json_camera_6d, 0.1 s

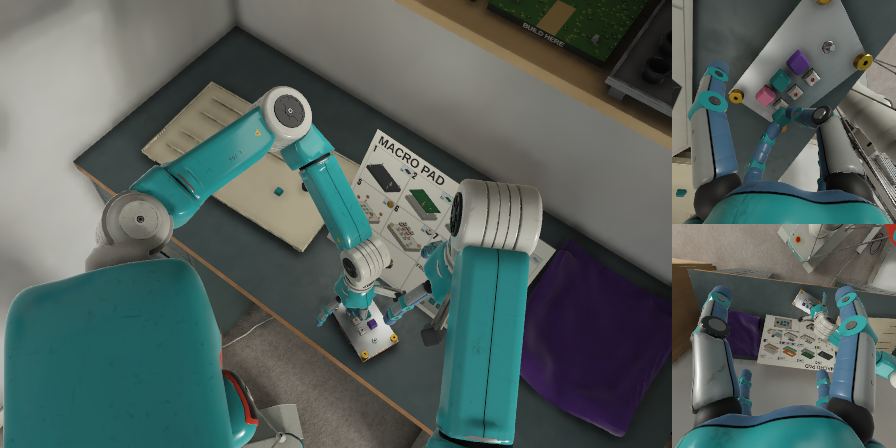R 136 98 736, -4 48 88, -26 -85 46, 126, tips 0 -73 123, 72 0 123, 0 72 123, -72 0 123. L 30 172 1260, -11 52 85, 50 76 -40, 10, tips 0 12 122, 75 0 122, 0 -12 122, -76 0 122. Base. Camera 1245, 4 -48 -88
{"right": {"position": [0.136, 0.098, 0.736], "rotation": [-0.966, 0.205, -0.159, -0.256, -0.852, 0.456], "gripper": 0.126, "thumb": [0.000, -0.073, 0.123], "index": [0.072, 0.000, 0.123], "middle": [0.000, 0.072, 0.123], "ring": [-0.072, 0.000, 0.123]}, "left": {"position": [0.030, 0.172, 1.260], "rotation": [0.858, -0.384, 0.341, 0.503, 0.764, -0.404], "gripper": 0.010, "thumb": [0.000, 0.012, 0.122], "index": [0.075, 0.000, 0.122], "middle": [0.000, -0.012, 0.122], "ring": [-0.076, 0.000, 0.122]}, "base": [0.000, 0.000, 0.000]}

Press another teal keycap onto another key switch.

{"right": {"position": [0.136, 0.098, 0.736], "rotation": [-0.966, 0.205, -0.159, -0.256, -0.853, 0.456], "gripper": 0.126, "thumb": [0.000, -0.073, 0.123], "index": [0.072, 0.000, 0.123], "middle": [0.000, 0.072, 0.123], "ring": [-0.072, 0.000, 0.123]}, "left": {"position": [0.031, 0.172, 1.261], "rotation": [0.857, -0.386, 0.341, 0.505, 0.763, -0.404], "gripper": 0.000, "thumb": [0.000, 0.002, 0.117], "index": [0.075, 0.000, 0.122], "middle": [0.000, 0.002, 0.115], "ring": [-0.076, 0.000, 0.122]}, "base": [0.000, 0.000, 0.000]}
